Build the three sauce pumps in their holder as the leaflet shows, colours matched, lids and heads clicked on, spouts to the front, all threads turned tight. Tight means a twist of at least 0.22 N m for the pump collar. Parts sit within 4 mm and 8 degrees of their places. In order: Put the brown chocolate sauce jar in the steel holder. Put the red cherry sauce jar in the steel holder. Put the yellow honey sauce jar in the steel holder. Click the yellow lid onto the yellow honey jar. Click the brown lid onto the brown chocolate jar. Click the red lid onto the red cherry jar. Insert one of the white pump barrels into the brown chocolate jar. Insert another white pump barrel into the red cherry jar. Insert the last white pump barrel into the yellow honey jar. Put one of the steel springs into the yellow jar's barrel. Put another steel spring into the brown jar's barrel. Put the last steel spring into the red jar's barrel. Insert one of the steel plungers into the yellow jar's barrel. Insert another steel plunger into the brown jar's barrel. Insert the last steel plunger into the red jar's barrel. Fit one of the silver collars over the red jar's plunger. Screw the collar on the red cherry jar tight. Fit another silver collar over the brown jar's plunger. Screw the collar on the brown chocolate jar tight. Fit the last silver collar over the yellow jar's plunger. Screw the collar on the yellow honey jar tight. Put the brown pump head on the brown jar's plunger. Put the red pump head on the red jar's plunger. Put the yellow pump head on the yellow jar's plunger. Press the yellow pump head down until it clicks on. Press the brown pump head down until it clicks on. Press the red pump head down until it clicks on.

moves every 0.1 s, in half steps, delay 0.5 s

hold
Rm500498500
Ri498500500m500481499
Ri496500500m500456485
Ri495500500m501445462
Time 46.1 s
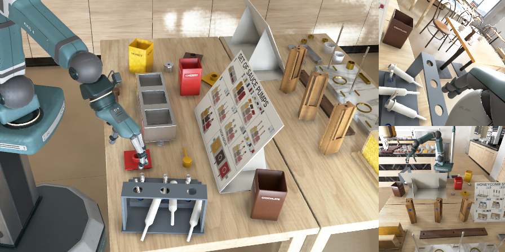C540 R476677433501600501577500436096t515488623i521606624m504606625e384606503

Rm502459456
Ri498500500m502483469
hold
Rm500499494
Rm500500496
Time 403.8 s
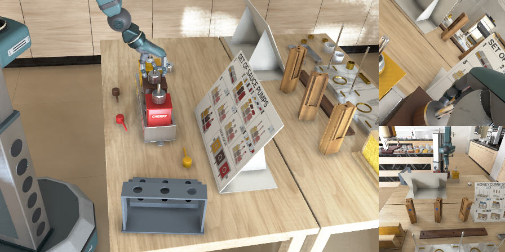C540 R485690547502600492598500518029t515516625i516576625m506543575e413561540

R500506500t501520495i502480495m500500497
R502510499501502502500t501518496m500500497
R500510497506508500500t502520495m500500497
R500510497511516501500t502523494i502477494m500500497
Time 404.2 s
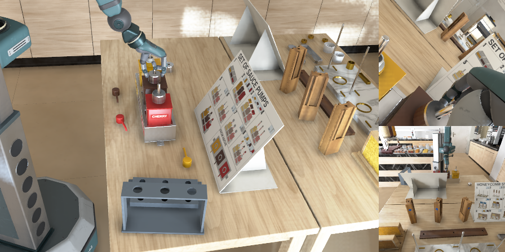C540 R485690547502600492598500518022t515521624i516573625m506544572e413561540

R499508496514520501500t504526493i503475493m500500497
R499508496515522503500t505527492i503474492m500500497
R499508493517524501500m500500497
R499508493517524501500t508527493m500501498
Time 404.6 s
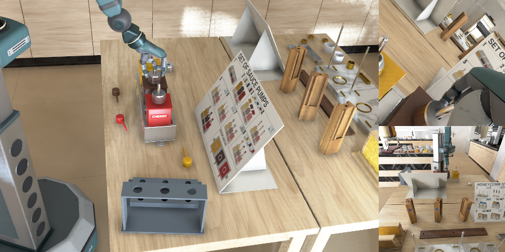C540 R486690547501600492599500517023t515521624i516573625m506544568e413561540

R499508493516524500500
R498510494517524499500
R496510493517526499500t512527493
R498510491517524499500
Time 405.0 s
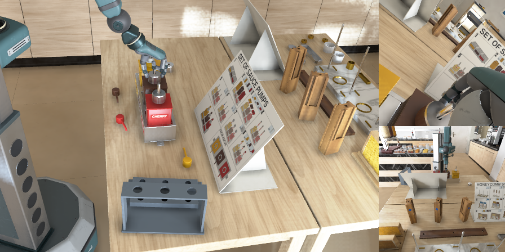C540 R486690547500600502600500503022t511521624i516573625m506544565e413562539

R498510491516522497500t516527493
R498510494514520498500
Rt517527493
hold
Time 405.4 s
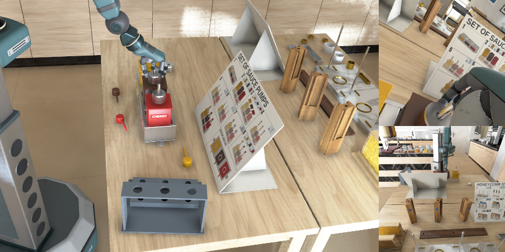C540 R486690547503599513599499487022t507522623i516573625m506545563e413562538

R498508494t518528493i501474493
Rt519528492
hold
R500508494498498501500t520528492
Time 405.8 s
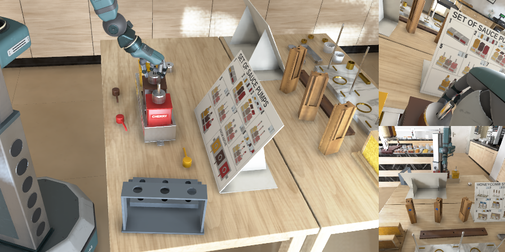C540 R485690547506597522597500474022t507521623i517573625m506545563e414562538

R500508494494494502500
R499506496493490504500
R499506496493492504500t514522495i502481495
R500506494494496502500t504507499i500493499
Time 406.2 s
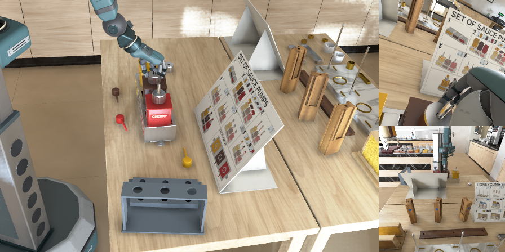C540 R485690547506597523597500474022t507521623i516573625m506545563e414562538

R500506494498500501500t498499500i500501500
Rt498497500i500503500
Rt499496500i500505500
Rt503492500i500508500m500499505
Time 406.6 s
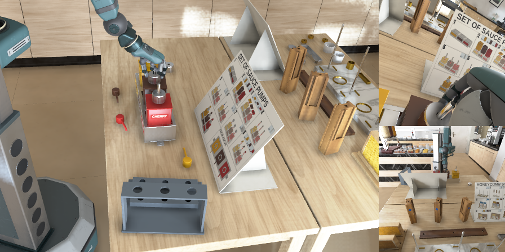C540 R485690547504598518598499480023t510521624i515573625m506545563e413562538

R499500498t505494500i499505500m500498507
Rt505497501i499502500m500498507
Rt504500501m500500506
Ri500499500
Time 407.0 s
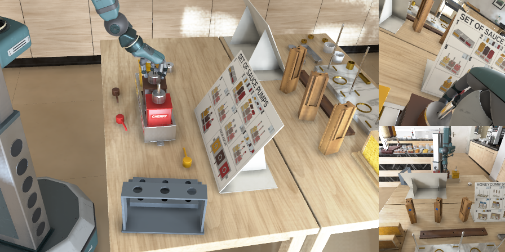C540 R485691547503599517598500482027t508518624i516576625m506545563e414562538

Rm500501503
hold
hold
R500476500
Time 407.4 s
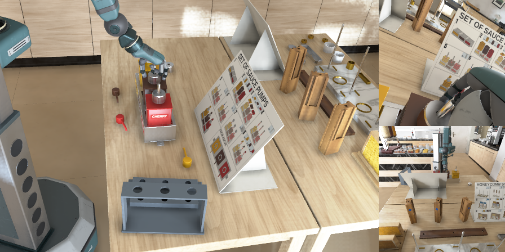C540 R485691547503598517598500481035t513512624i515581625m506543570e414562538

R500452500
R501432504500498500500
R503428513498496501500t500497500i500503500
R514436535498490501500
R526452562498484501500i500503500
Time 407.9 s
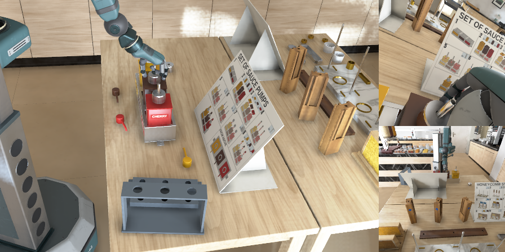C540 R485691546503598517598500481034t515513625i515581625m506544574e414562538

R535478585497480500500
R538502598497476500500
R538516604496476501500
R532522606497476500500
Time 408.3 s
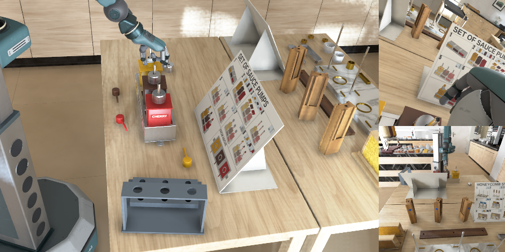C540 R486677548503599516599500483036t515512625i515582625m506544574e406555538

R526524609496476498500
R519526609496476498500
R512526610496476498500
R505526611496476498500
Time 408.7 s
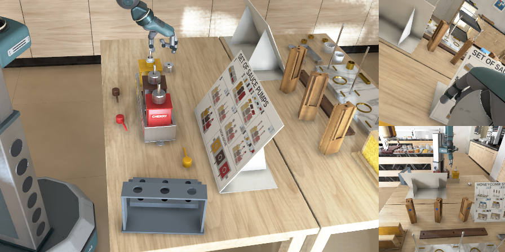C540 R493674565500599514600500498039t515510625i515584625m506544574e406555544

R499526611499476498500
R492532609499478498500
R490546600499480498500
R490564587499482498500
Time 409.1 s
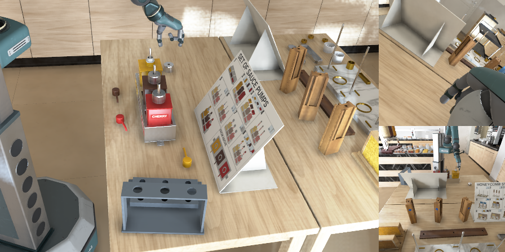C540 R498679586498599511599501516039t515510625i515584625m506544574e412563553

R493582569499486498500
R494596552499490498500
R496602535499492498500
R497600521
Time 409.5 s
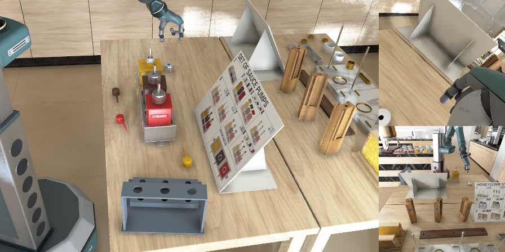C540 R498685608497600508595500532039t515510625i515584625m506544574e416571563

R499582511
R498562504502500499500
R498532501
R499512498
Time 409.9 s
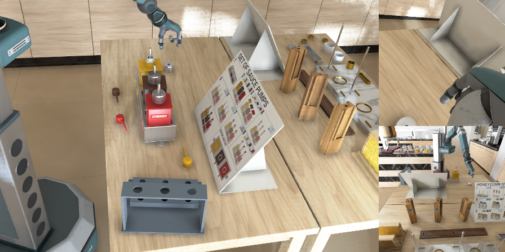C540 R497703621496600506591501541039t515510625i515584625m506544574e420584572

hold
hold
R500518500
R500534500
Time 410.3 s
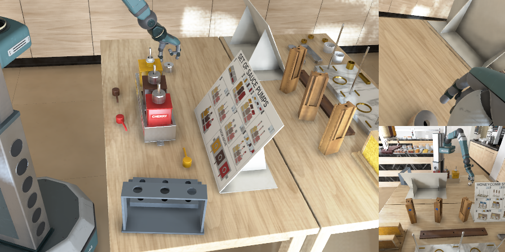C540 R496718623497600506591501542039t515510625i515584625m506544574e424597576

R500538500
R499528498
R499514498
R500506500
hold
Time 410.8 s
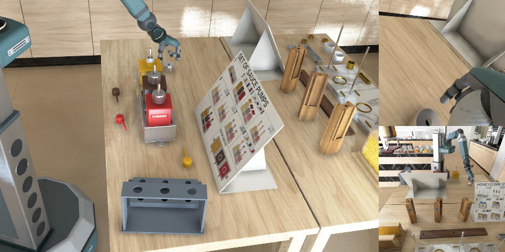C540 R497720623497600506591500542039t515510625i515584625m506544574e425600577

Rt500506500i500494500
Rt500512500i500488500
Ri500488500
Rt501500500i500498500
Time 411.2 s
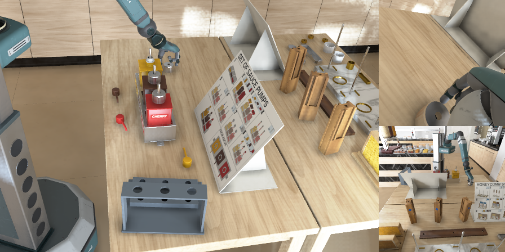C540 R496726623497600506591500542039t515510625i515584625m506544574e426604577

Rt501503499i501496499m500500499
Rt501509498i501491498m500500497
Rt501512498i501488498
Rm500500497
